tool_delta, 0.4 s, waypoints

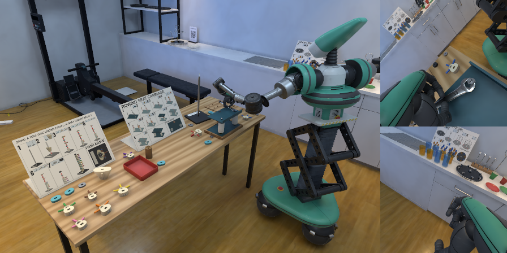R 1025 771 2127, -29 94 19, 54 -1 84, 34, tips 16 13 110, 15 80 110, 6 44 74, -10 40 66, -21 39 60. L 275 813 1712, -4 100 1, -81 -3 -59, 3, tips 18 -33 107, 18 -57 108, 7 -45 62, -10 -43 56, -22 -42 51. Base. Camera 940, 0 49 87, 100 -1 0

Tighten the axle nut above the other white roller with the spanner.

R500500500500500500501t500500500i500500500m500500500r500500499l500500499 L507498501500500500497t500494497i501506496m500500500r500500500l500500500 B500500500
